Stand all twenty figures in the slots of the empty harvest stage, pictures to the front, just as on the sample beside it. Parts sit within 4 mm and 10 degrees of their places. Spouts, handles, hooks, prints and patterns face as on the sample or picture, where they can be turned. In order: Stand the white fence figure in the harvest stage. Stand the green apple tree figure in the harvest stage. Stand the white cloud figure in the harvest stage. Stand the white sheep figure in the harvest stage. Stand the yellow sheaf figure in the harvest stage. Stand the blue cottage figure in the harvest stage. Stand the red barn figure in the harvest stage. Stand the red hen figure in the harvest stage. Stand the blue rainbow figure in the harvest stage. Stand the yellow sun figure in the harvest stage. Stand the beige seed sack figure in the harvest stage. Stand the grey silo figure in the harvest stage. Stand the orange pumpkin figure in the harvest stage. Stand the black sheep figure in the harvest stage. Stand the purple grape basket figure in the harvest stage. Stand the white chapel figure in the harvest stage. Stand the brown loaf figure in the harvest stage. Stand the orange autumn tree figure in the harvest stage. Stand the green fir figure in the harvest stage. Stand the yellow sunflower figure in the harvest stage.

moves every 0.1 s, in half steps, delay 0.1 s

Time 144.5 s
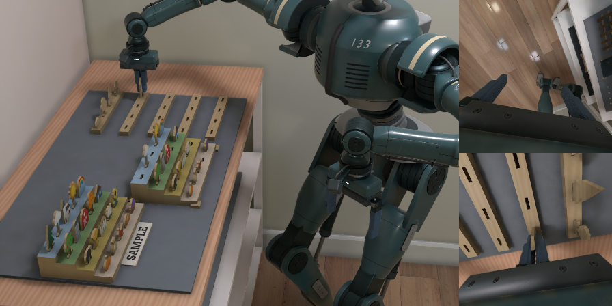C532 R422772779500600500401500516004e492696794 L555756580500600500436500577110e628704566

R509400445
R513388410
R518392383
R519414367
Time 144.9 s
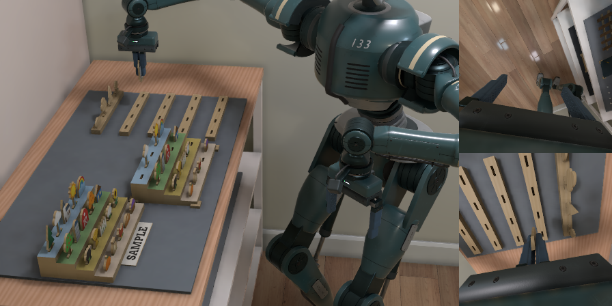C532 R425750762500600500401500516004e493696794 L555756580500600500436500577110e628704566

R522440364
R522468364
R522490364
R522500364
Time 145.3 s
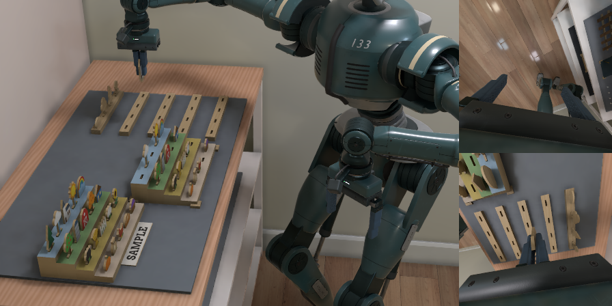C532 R430741730500600501401500516004e482699785 L555756580500600500436500577110e628704566

R522502364
R522500364e439512423
R522500365e445510418
R521500366e448506410
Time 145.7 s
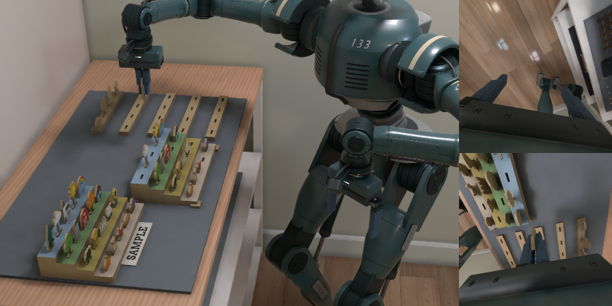C532 R434741705500600501401500516004e469702769 L555756580500600500436500577110e628704566

R521502368e454508402
R518500383e463510404
R515504406e476510421
R510526442e488512452
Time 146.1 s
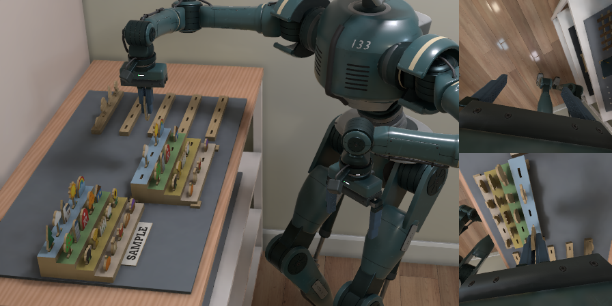C532 R438742680500600501401500516004e461704749 L555756580500600500436500577110e628704566

R504548471e498516486
R502574490
R500586500
R501572502
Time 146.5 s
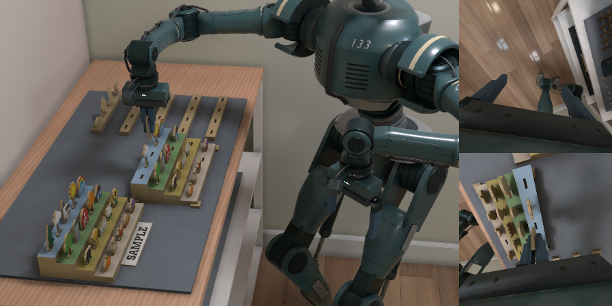C532 R438756676500600501401500516004e461709747 L555756580500600500436500577110e628704566

R500548500
R500524500
hold
hold
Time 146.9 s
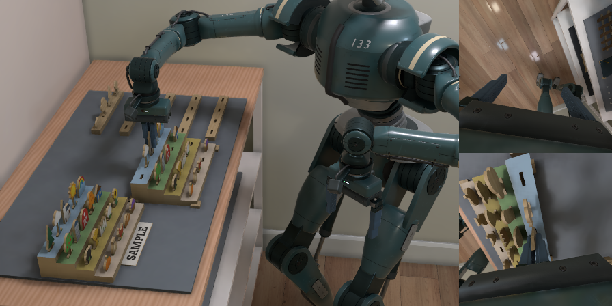C532 R438762676500600500401500516004e461711748 L555756580500600500436500577110e628704566

R500500500
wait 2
R501502502
R499506503
R499510503
R500512500
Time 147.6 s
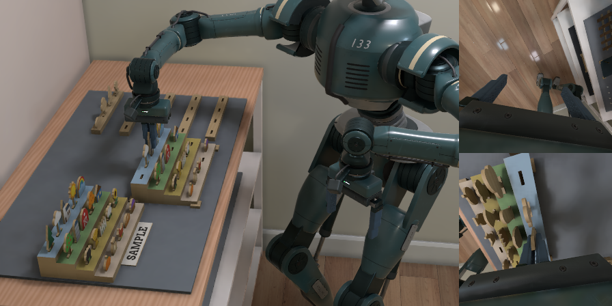C532 R438764677500600500401500516004e461712748 L555756580500600500436500577110e628704566

R500514500
R500514500
R500508500
hold
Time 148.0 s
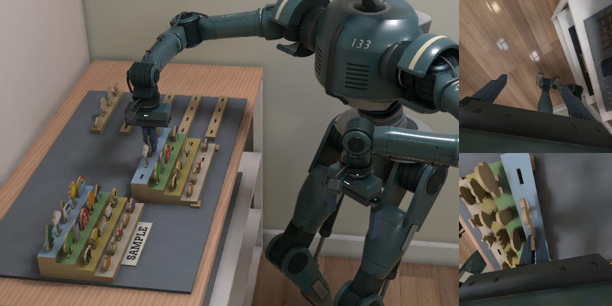C532 R438766677500600500401500516004e462712748 L555756580500600500436500577110e628704566

hold
R500500500500500500511
hold
hold
hold
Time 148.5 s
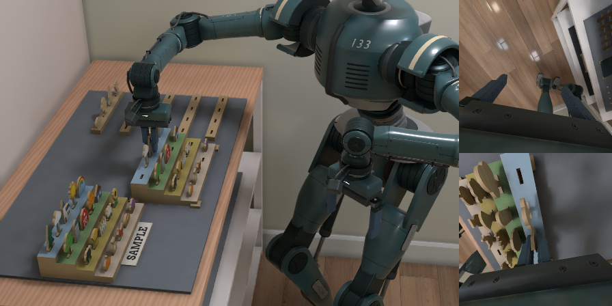C532 R438766677500600500401500516015e462712748 L555756580500600500436500577110e628704566

R500490500
R500468500
R500442500
R500422500
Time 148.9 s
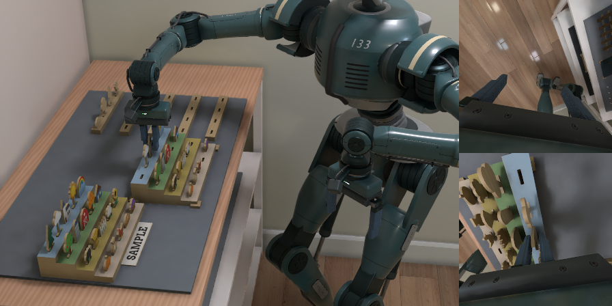C532 R438760677500600500401500516015e461710748 L555756580500600500436500577110e628704566

R495428504500508500500
R489458514500522500500
R477484531500548500511
R461496549500576500500e507492530
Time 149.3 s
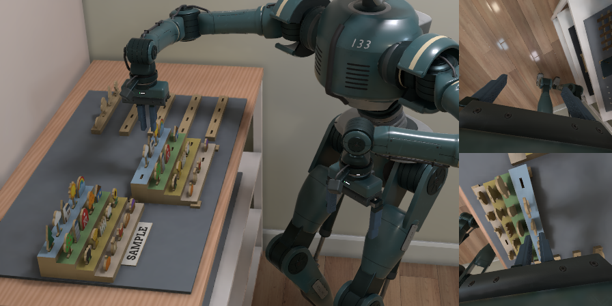C532 R436749680500600500405500533015e461707750 L555756580500600500436500577110e628704566

R450500563500598500500e512492539
R445502570500610500500e512492539
R444502573502614499500e514496538
R442500574500616500500e509494529
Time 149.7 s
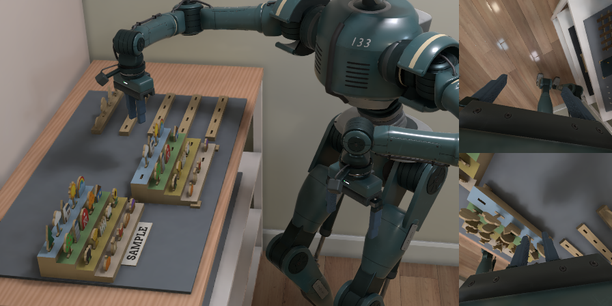C532 R426749692500600500446500584026e464706757 L555756580500600500436500577110e628704566

R442498574501616502500
R443500576501616502500
R445502575502616499500
R444504573500616500500
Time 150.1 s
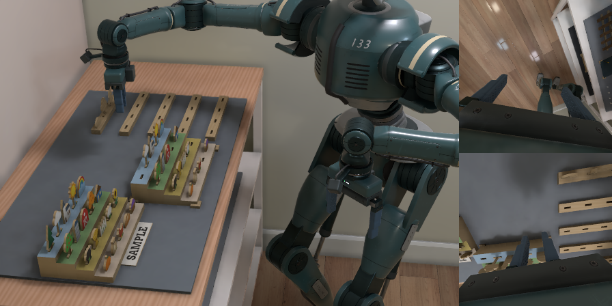C532 R414749708500600500528500596026e466705762 L555756580500600500436500577110e628704566

R444516573501616502500
R442538574501616502500
R444566573502612499500e499512494
R448588567500606500500e497514488
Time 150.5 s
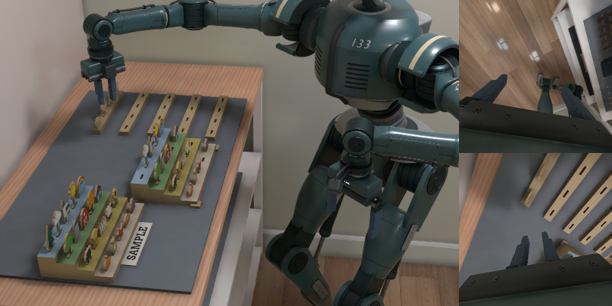C532 R402755724500600500591500542026e466707762 L555756580500600500436500577110e628704566

R458584556501588502500e494520483
R472562538501560502500
R485536520501534502500
R494514505
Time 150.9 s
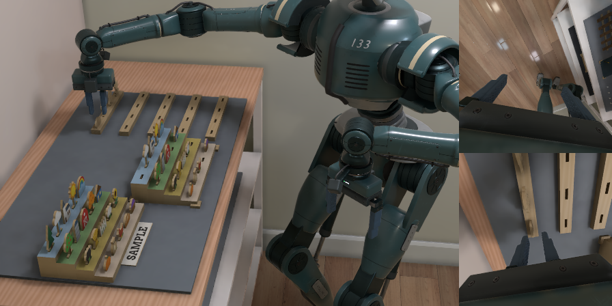C532 R394770734500600499599499487026e465710759 L555756580500600500436500577110e628704566

R498504501
hold
hold
hold
R498516501
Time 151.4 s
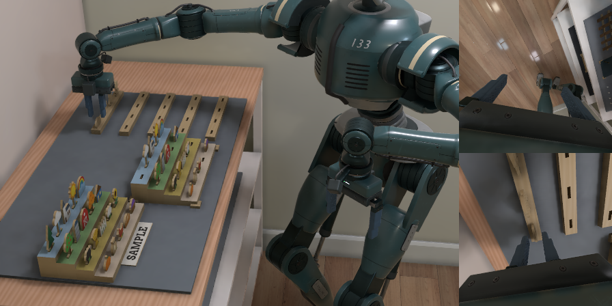C532 R394771735500600500599500484026e465711759 L555756580500600500436500577110e628704566

R496530502500500500489
R498528501
R499516498500500500478
hold
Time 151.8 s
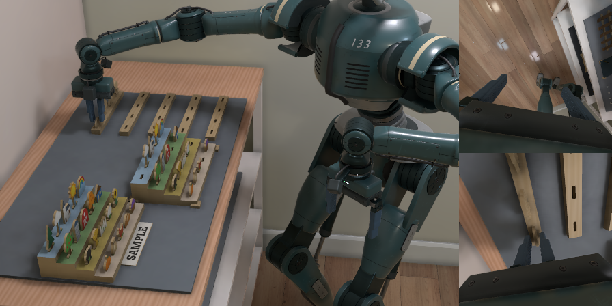C532 R393776735500600500599500484011e465713757 L555756580500600500436500577110e628704566

hold
hold
R500496500
R500480500
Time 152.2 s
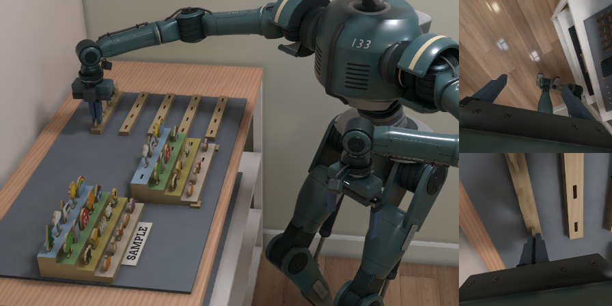C532 R393776735500600500599500484004e465713757 L555756580500600500436500577110e628704566

R505456497500494500500
R520424486500476500500
R538400473500454500500
R564392458499426498500
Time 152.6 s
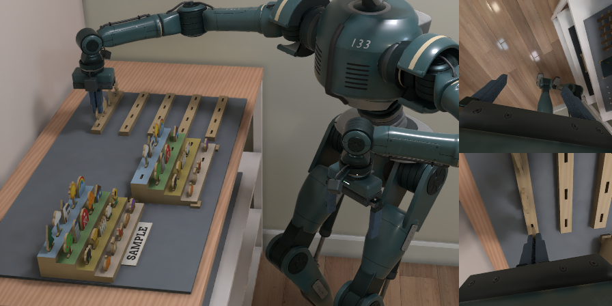C532 R397762732499600500600501502004e466708763 L555756580500600500436500577110e628704566

R586402444499402498500
R599434438499388498500
R601468437501384497500e516484530
R601490437501382497500
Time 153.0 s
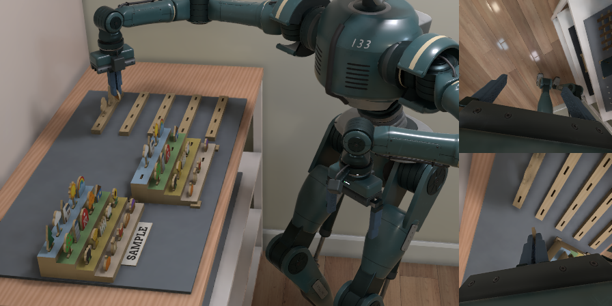C532 R417747720499600500571501571004e470703771 L555756580500600500436500577110e628704566

R602498434499382498500
R602502434498382496500
R602502434500384496500
R601502432501384497500
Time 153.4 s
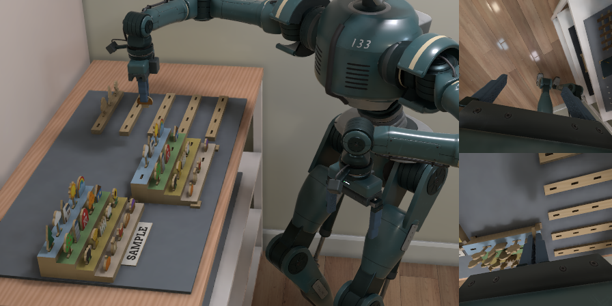C532 R438746706500600500493500600004e471703773 L555756580500600500436500577110e628704566

R601502432499384498500
R600508435499384498500
R599520438499386498500e479506461
R590546442499396498500e480516458
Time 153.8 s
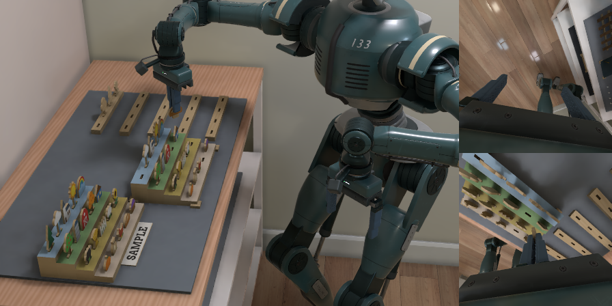C532 R459748693500600500421499561004e468705766 L555756580500600500436500577110e628704566

R576572451499410498500e484526461
R553594468499438498500e492536475
R527596483500468500500
R510576493500488500500
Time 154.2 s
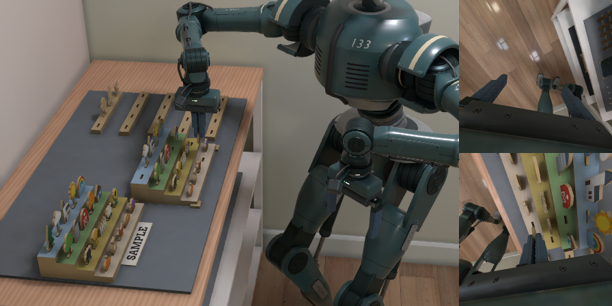C532 R471766685500600501402500517004e465712760 L555756580500600500436500577110e628704566

R504548498
R500522500
R498508501
hold
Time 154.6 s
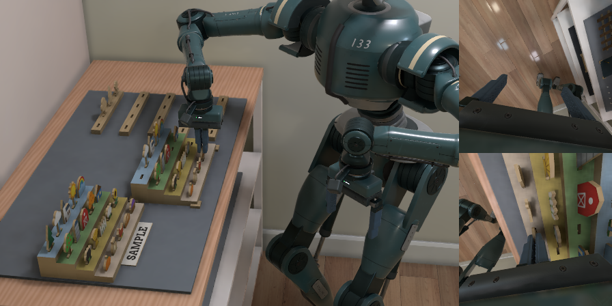C532 R471773685500600500401500516004e466714760 L555756580500600500436500577110e628704566

R500500500
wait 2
R500502500
R499506498
R500510500
R500512500
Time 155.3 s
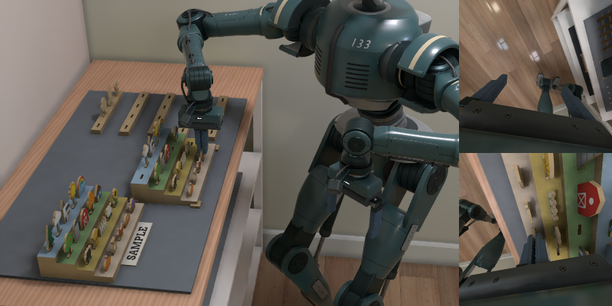C532 R471774685500600500401500516004e466715759 L555756580500600500436500577110e628704566

R500514500
R500512500
R500508500
hold
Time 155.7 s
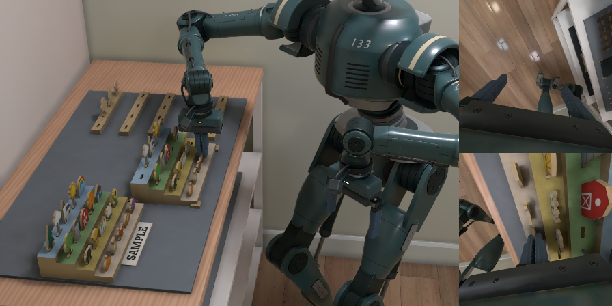C532 R471776685500600500401500516004e466716759 L555756580500600500436500577110e628704566

hold
R500502500500498500512
hold
hold
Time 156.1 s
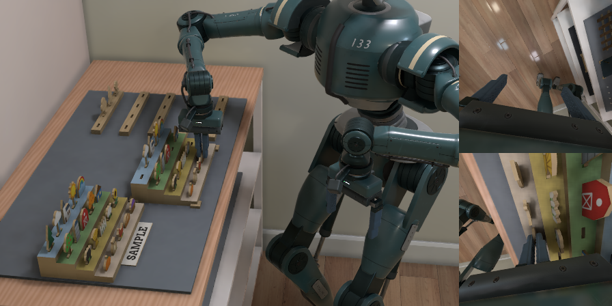C532 R471776685500600500401500515014e466716759 L555756580500600500436500577110e628704566

hold
R500496500
R500478500
R498454501500504500500
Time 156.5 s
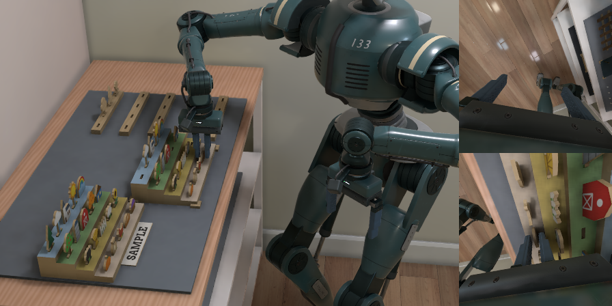C532 R471775685500600500401500515016e466715759 L555756580500600500436500577110e628704566

R487424510500516500500
R472406524500532500510
R446418545500562500500
R426446564500588500500
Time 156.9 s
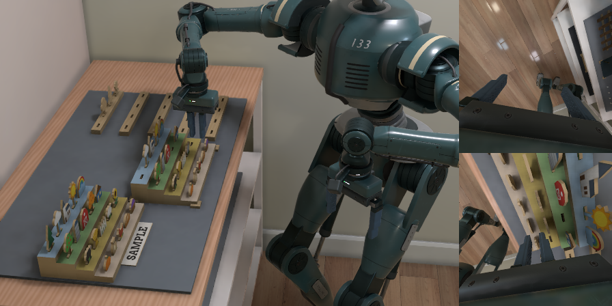C532 R465758690500600500408500539025e467709765 L555756580500600500436500577110e628704566

R411474578500606500500
R407492584500614500500
R405500585500616500500
R403502586503614501500
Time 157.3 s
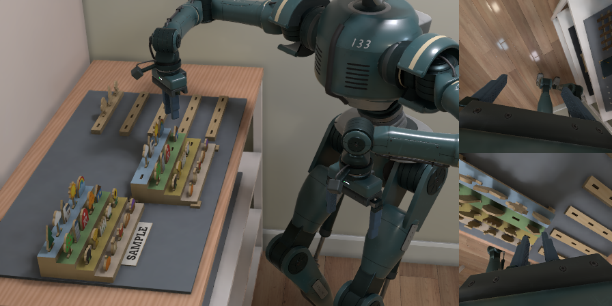C532 R446754707500600499465501594026e474704777 L555756580500600500436500577110e628704566

R403502586503614501500
R403500584501616502500
R404500583501616502500
R405500585501614502500
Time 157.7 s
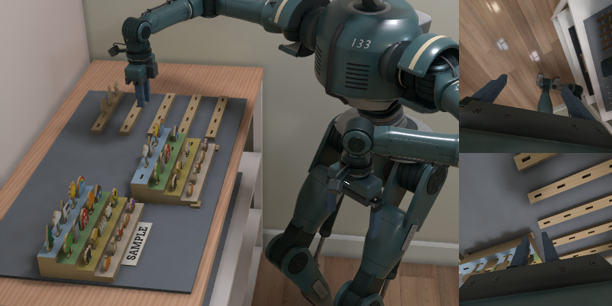C532 R423754727501600500557500582026e477703780 L555756580500600500436500577110e628704566

R405502585501614502500e488500488
R404504583501614502500e480500476
R409518579501610502500
R418536570503600501500
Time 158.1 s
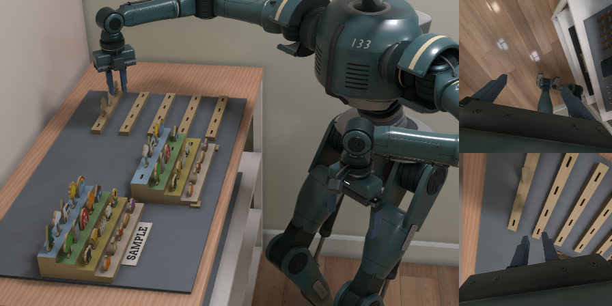C532 R405756743500600499597500524026e473704775 L555756580500600500436500577110e628704566

R439544553503574501500
R460538532501546502500
R480522514501522502500
R492510502
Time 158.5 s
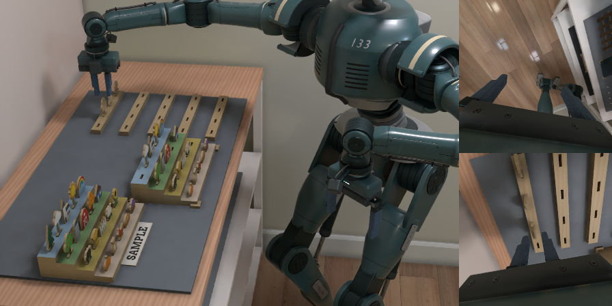C532 R396763751500600500599500484026e469707769 L555756580500600500436500577110e628704566

hold
hold
hold
hold
R502524499
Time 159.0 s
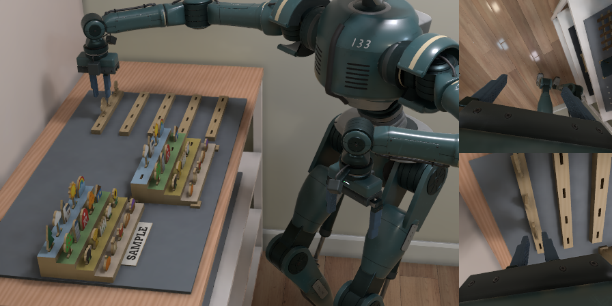C532 R396764751500600500599500484026e469707768 L555756580500600500436500577110e628704566

R502548499
R500558500
R498550501500500500490
R500534500
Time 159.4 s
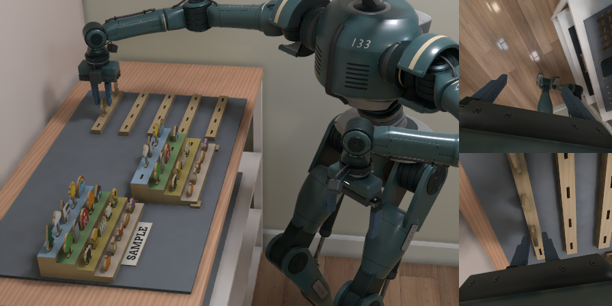C532 R396773751500600500599500484025e469710767 L555756580500600500436500577110e628704566

R500518500500500500480
R500506500
hold
hold
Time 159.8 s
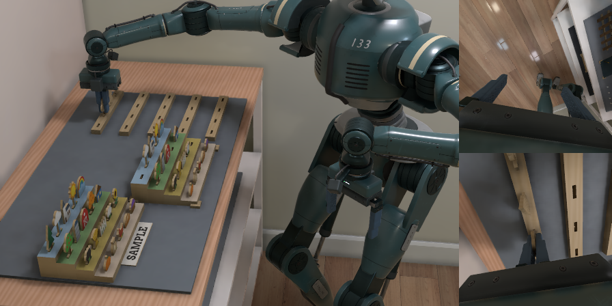C532 R396776751500600500599500484005e469711767 L555756580500600500436500577110e628704566

R500498500
R502480499
R503454496500494500500
R514422482500476500500
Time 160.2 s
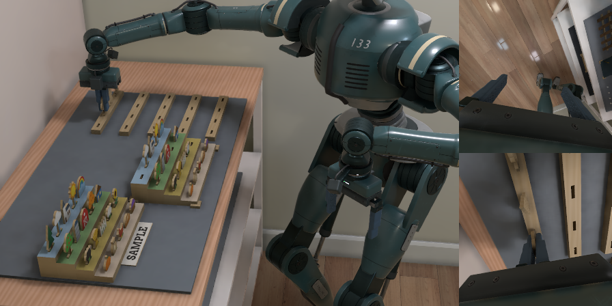C532 R396772751500600500599500486004e469710768 L555756580500600500436500577110e628704566

R528398467500454500500
R546388447500424500500
R560388431499402498500e515468526
R567400422499390498500e510474515
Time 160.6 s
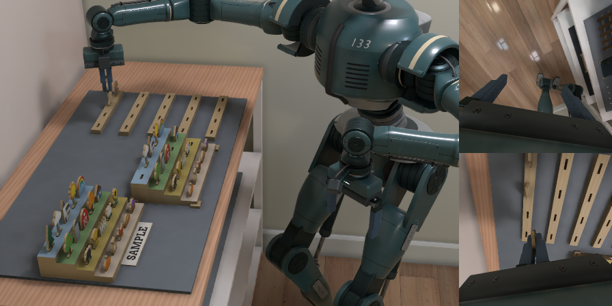C532 R405750740499600500593501536004e472703774 L555756580500600500436500577110e628704566

R570418418499384498500e500480504
R570450418499382498500e498492496
R570478418499382498500
R570496418501384497500
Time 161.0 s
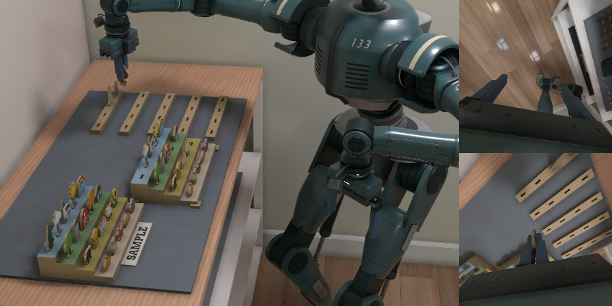C532 R420738723499600500535500594004e472701774 L555756580500600500436500577110e628704566

R571502417501384497500
R571502417499384498500
R570502420499384498500
R569512421499384498500
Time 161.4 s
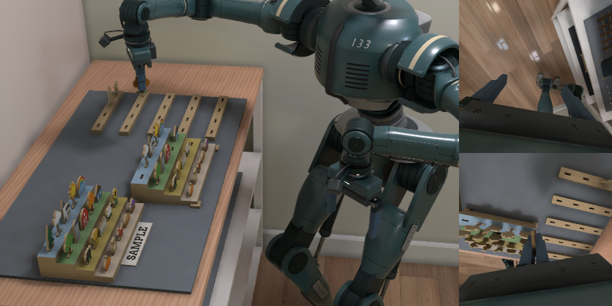C532 R435738706499600500452499588004e470702770 L555756580500600500436500577110e628704566

R567526422499388498500e480510463
R563554428499396498500e484514466
R555580438499410498500e487520473
R536598459499440498500
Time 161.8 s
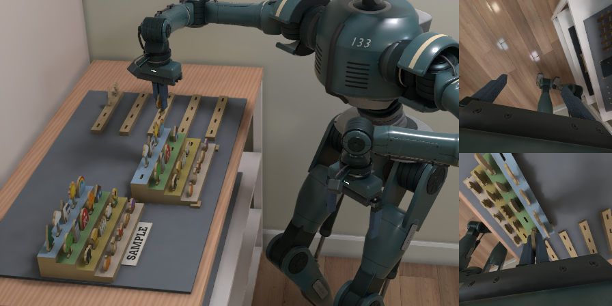C532 R448749691500600501405500530004e466706763 L555756580500600500436500577110e628704566

R518596478500468500500
R507576492498486501500
R504550498
R500522500
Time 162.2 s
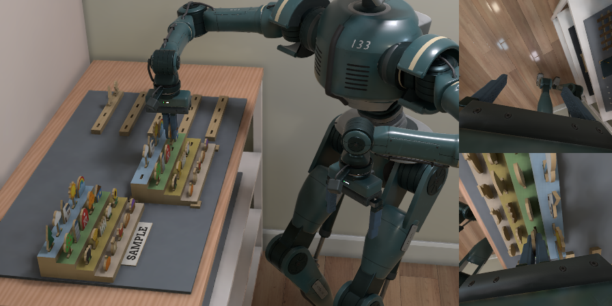C532 R451765688500600500401500515004e466711762 L555756580500600500436500577110e628704566

R498508501
hold
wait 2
R500502500
R499506498
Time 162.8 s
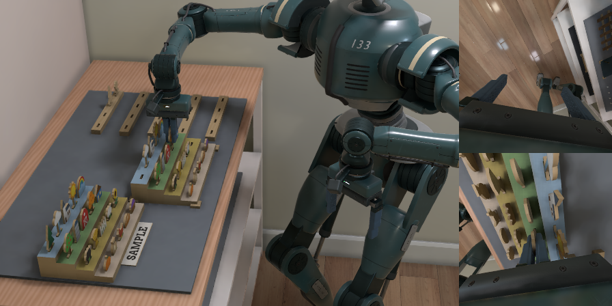C532 R451766688500600500401500516004e466711762 L555756580500600500436500577110e628704566

R497510499
R500512500
R501514502
R501516502
